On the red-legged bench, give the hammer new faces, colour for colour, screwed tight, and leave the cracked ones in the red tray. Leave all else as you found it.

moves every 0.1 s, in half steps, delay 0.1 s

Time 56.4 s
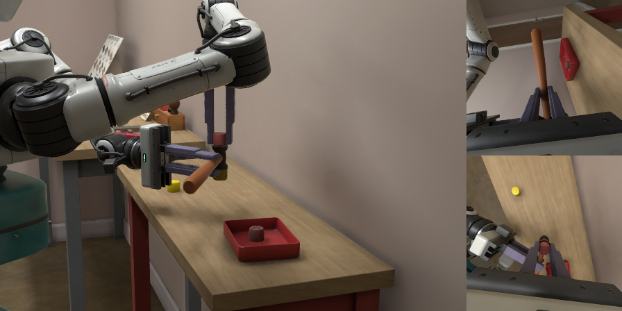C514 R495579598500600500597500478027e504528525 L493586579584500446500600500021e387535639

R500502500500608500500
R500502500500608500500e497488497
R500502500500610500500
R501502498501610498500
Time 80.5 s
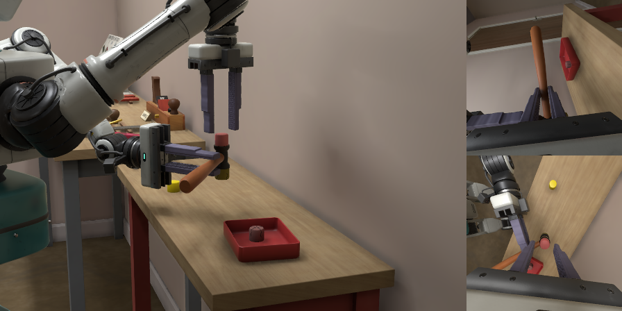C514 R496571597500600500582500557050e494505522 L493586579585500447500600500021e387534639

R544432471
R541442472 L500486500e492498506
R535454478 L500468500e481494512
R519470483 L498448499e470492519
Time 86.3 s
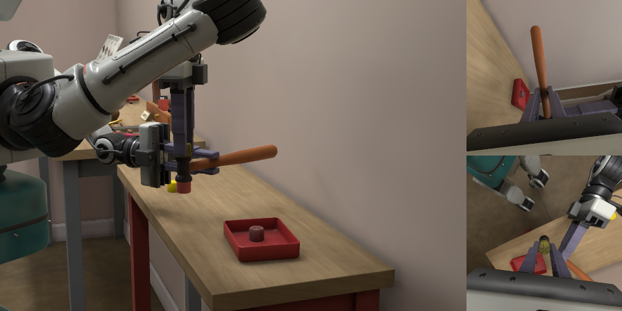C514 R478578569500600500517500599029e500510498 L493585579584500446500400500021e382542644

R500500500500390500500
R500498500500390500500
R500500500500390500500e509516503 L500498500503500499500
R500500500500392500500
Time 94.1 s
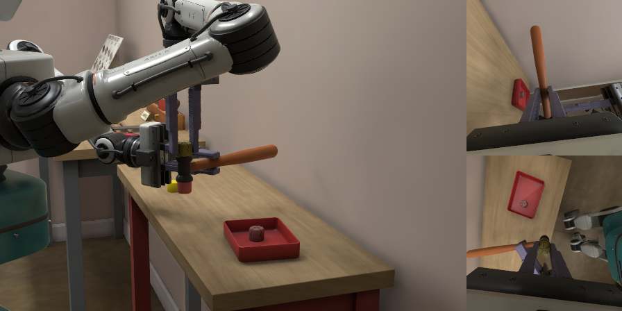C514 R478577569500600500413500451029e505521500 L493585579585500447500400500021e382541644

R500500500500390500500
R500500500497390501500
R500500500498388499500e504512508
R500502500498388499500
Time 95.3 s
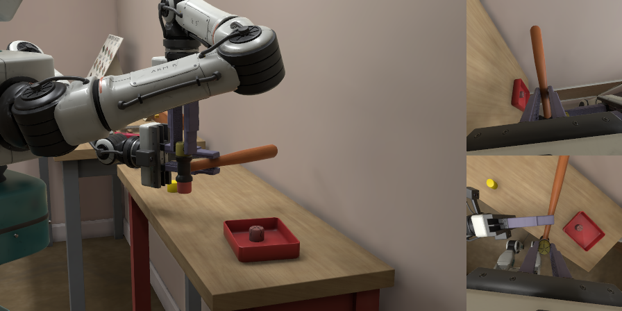C514 R478577569500600500570500429029e508528503 L493585579584499446499400500021e382542644

hold
R500500500498500499500
hold
hold
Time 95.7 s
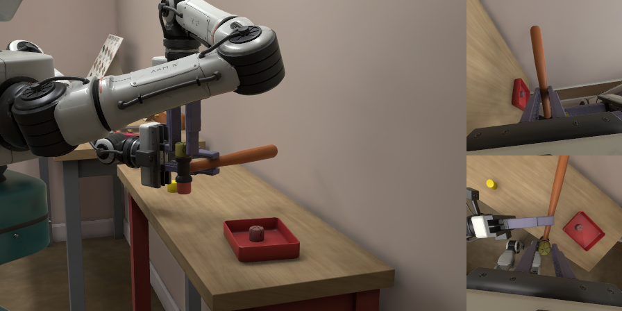C514 R478577569500600500570500429039e508528503 L493585579584500446500400499021e382542644

R500500500500510500500
R500500500500548500500
R500500500500586500500
R500500500500602500500e495482490
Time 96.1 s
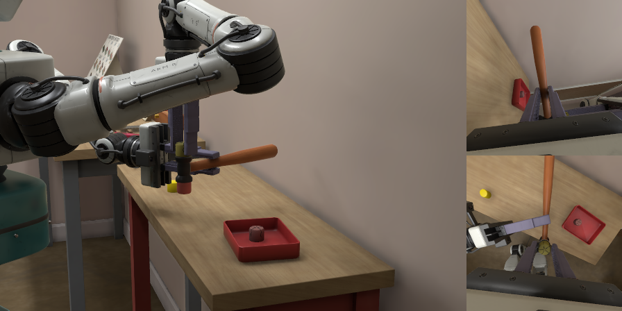C514 R478577569500600500550500414039e508528503 L493585579584500446500400499021e382541644

R500500500500604500500
R500500500500606500500
R500500500500606500500
R500500500500604500500e494482494
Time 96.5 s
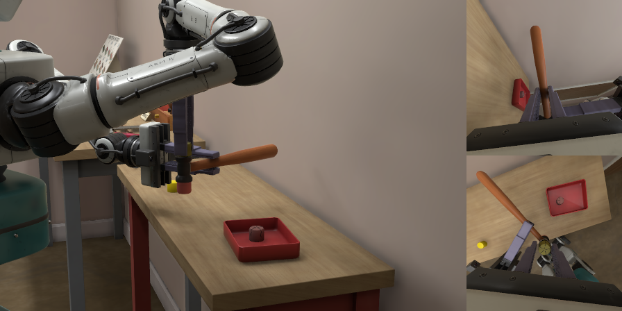C514 R478578569500600500474500404039e507525502 L493585579584500446500400499021e382541644

R498500499500604500500
R498500499500604500500
R500500500500604500500
R500500500498604499500e493482495
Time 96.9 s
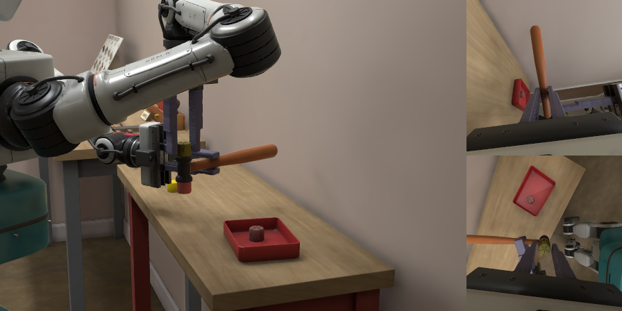C514 R478578569499600500413500451039e506521500 L493585579584500446500400499021e382541644

R500500500498606499500
R500500500500606500500
R500500500501604498500e492482493
R500500500501604498500
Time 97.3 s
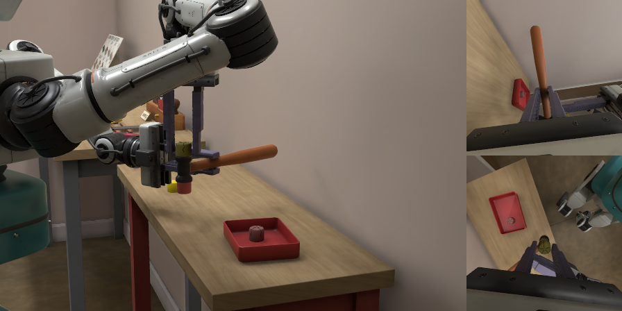C514 R478578569499600500404500528039e504518500 L493585579584500446500400499021e382542644

R498498499500604500500
R500500500500604500500e491482495
R500500500500606500500
R500500500500606500500
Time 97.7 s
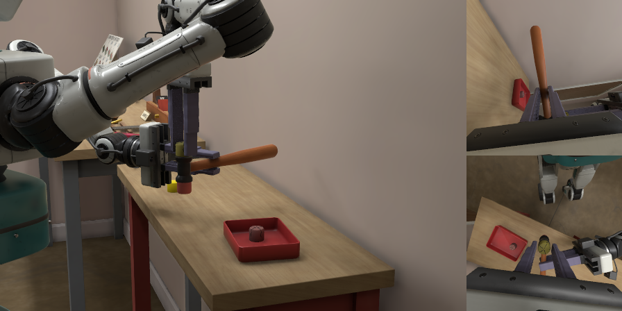C514 R478578569500600500452500588039e502514499 L493585579584500446500400499021e382541644

R500500500500604500500e489480496
R500500500498604499500
R498500499500604500500
R498500499500604500500e485478495
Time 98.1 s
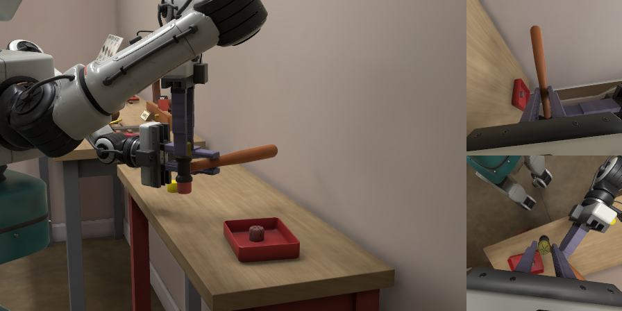C514 R478578569500600500529500596039e500510498 L493585579584500446500400499021e382541644

R500500500500594500500
R500500500498556499500
R500500500500520500500
hold
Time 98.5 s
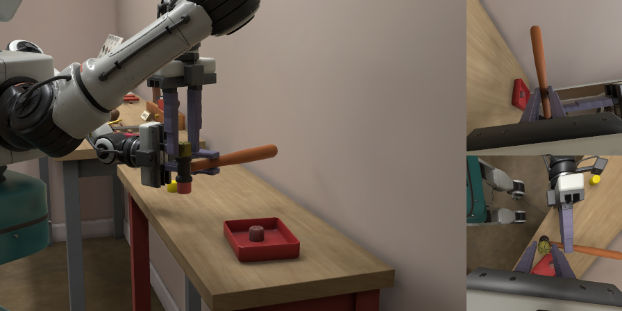C514 R478578569500600499575501567039e497506497 L493585579584500446500400499021e382542644

R501500498500498500461
hold
R500500500
hold
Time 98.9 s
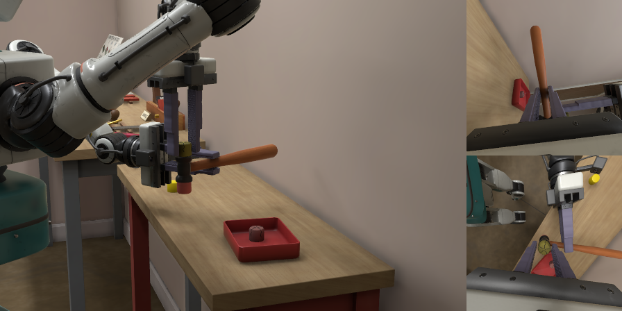C514 R478578569500600500575501567039e497506497 L493585579584500446500400499021e382542644

hold
hold
R500500500500490500500
R500500500500450500500
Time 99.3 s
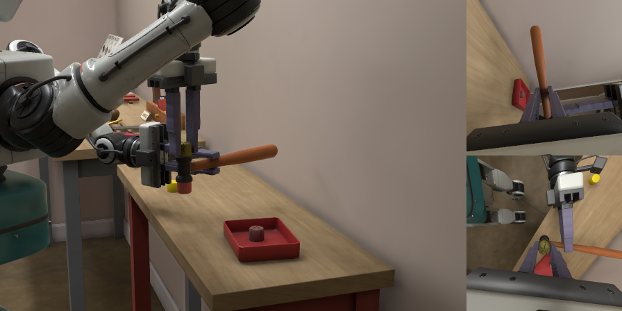C514 R478578569500600500574501567029e498506497 L493585579584500446500400499021e382542644

R500500500500410500500
R500500500500392500500e511518504
R500500500500390500500
R500498500500390500500
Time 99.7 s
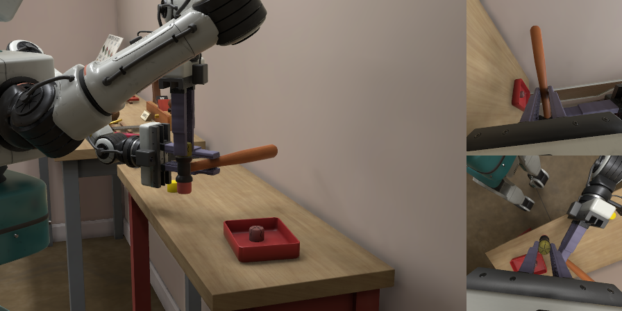C514 R478578569500600500517500599029e500510498 L493585579584500446500400500021e382542644

R500500500499388502500 L500498500500500500500
R500500500499388502500e510516501
R498500499500390500500
R498500499500390500500
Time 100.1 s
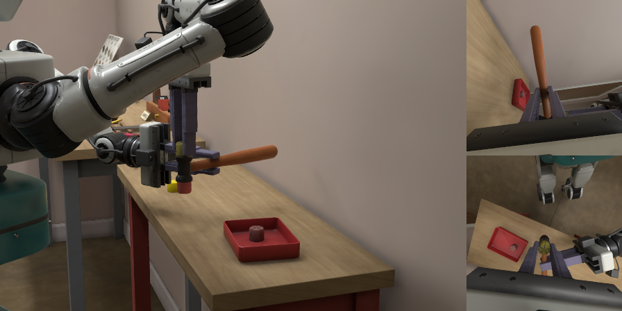C514 R478578569500600500438500578029e502514499 L493585579584500446500400500021e382541644

R500502500499390502500 L500500500
R500500500499390502500e507516505
R500500500500388500500
R498500499500388500500
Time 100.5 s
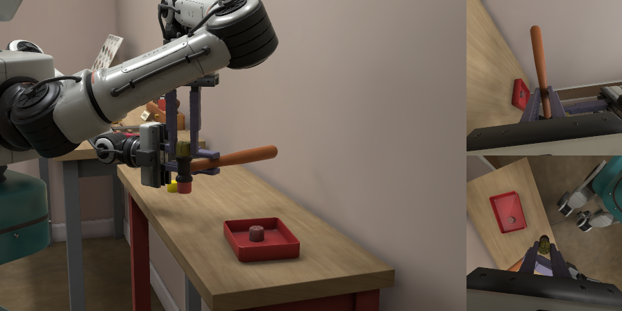C514 R478578569500600500400500507029e504518499 L493585579584500446500400500021e382542644

R500500500498390499500e506514506
R501500498498390499500
R500500500498388499500
R500500500498388499500e506512506
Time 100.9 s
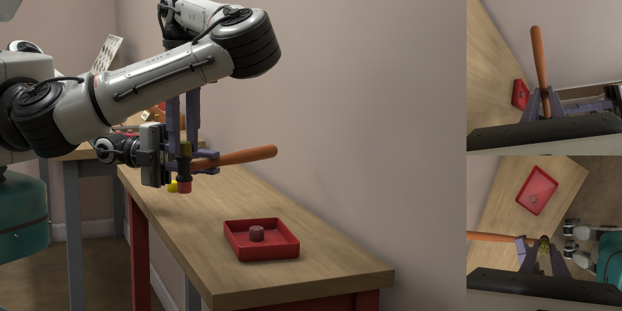C514 R478577569500600500428500430029e506522500 L493585579585500447500400500021e382542644

R500500500498390499500
R501500498498390499500
R501502498498400499500e504512506
R500500500498440499500
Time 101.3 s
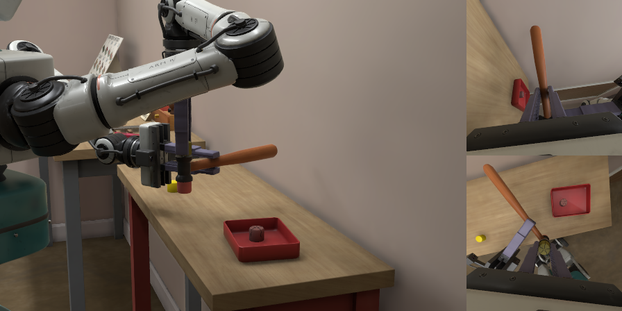C514 R478577569500600500503500400029e507525502 L493585579585500447500400500021e382542644

R500500500498480499500
hold
hold
R500500500500500500510
hold
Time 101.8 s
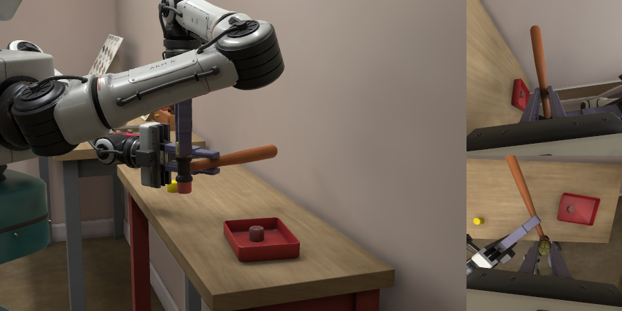C514 R478577569499600500520500402029e507526502 L493585579584500447500400500021e382542644

hold
hold
hold
hold
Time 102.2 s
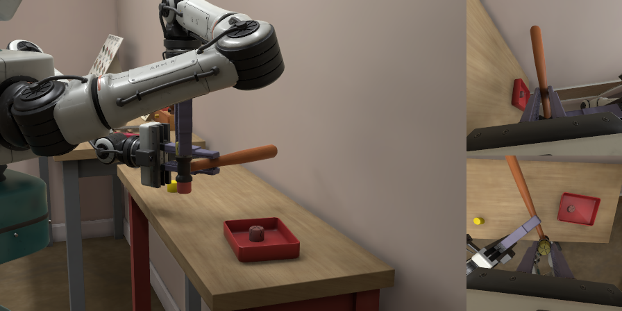C514 R478577569499600500520500402039e507526502 L493585579584500446500400500021e382541644

R501500498498510499500
R500500500498552499500
R500500500501592498500
R500500500501608498500e494482492
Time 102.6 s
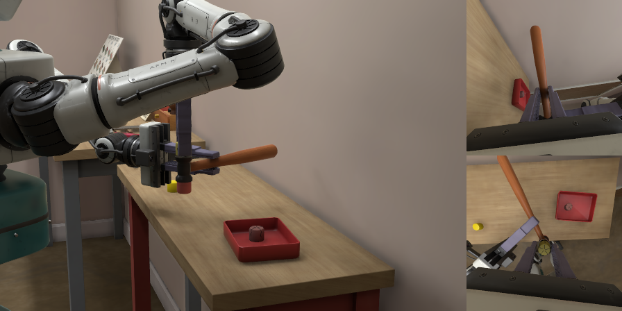C514 R478578569500600499494499400039e507525502 L493585579584500446500400500021e382541644

R500500500500610500500
R500498500500610500500
R498498499500610500500e492482493
R498500499500610500500
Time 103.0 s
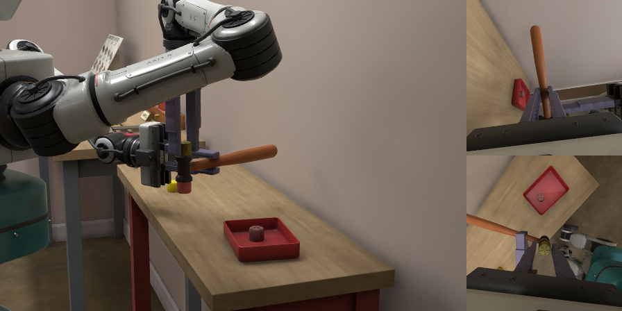C514 R478577569500600500429500429039e506522501 L493585579584500446500400500021e382541644

R500500500500610500500
R500500500500610500500e494482494
R500500500500612500500
R500500500501612498500
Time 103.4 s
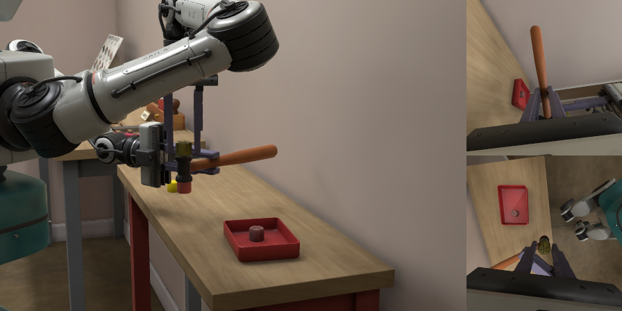C514 R478577569499600499400499505039e504518500 L493585579584500446500400500021e382541644

R500500500501610498500e489480494
R500500500500610500500
R498498499500610500500
R500500500500610500500
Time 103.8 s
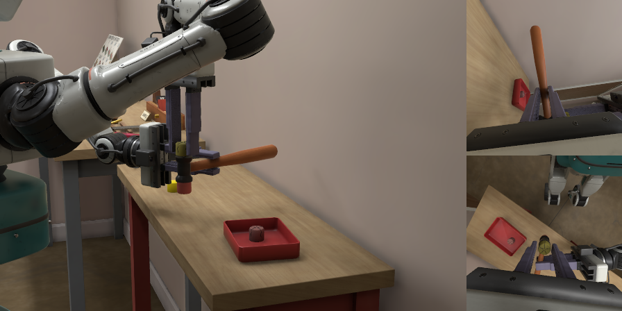C514 R478577569500600500446500584039e502514498 L493585579584500446500400500021e382541644

R500500500500610500500e487476495
R500500500500610500500
R500498500500600500500
R500500500500560500500
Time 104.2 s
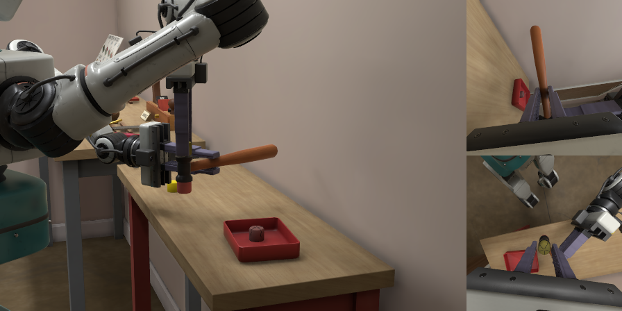C514 R478577569500600500516500599039e500510497 L493585579584500446500400500021e382541644

R500500500500520500500
hold
R498500499500500500461
hold
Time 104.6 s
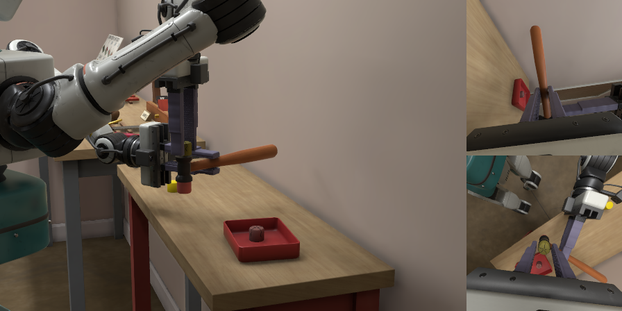C514 R478577569500600500541500591039e499509497 L493585579584500446500400500021e382541644

R500500500
hold
hold
hold
R500500500500490500500
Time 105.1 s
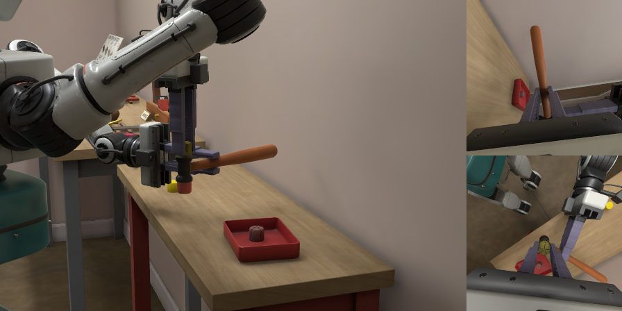C514 R478577569500600500541500591029e499509497 L493585579584500447500400500021e382541644

R500500500500450500500
R500500500500410500500e507514505
R500500500500392500500
R500500500500390500500
